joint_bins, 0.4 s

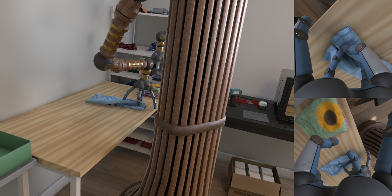R joints 49 91 -127 111 75 -55 -75, 575 -270 984, 0 0 -100, -78 62 0, 43, tips 0 -31 179, 144 0 159, 0 32 179, -146 0 157. L joints 25 32 -99 92 30 -95 26, 449 -48 815, -1 13 -99, -67 73 10, 0, tips 0 11 177, 115 0 177, 0 -8 176, -115 0 177. Torso joints 555. Base. Camera -981 888 1427, 78 -54 -32, -54 -83 9

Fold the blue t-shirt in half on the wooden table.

128 128 128 128 128 128 128 57 128 128 128 128 128 128 128 128 128 128 128 128 125 125 128 130 125 125 133 0 128 128 128 128 128 128 128 128 128 128 128 128 128 128 128 128
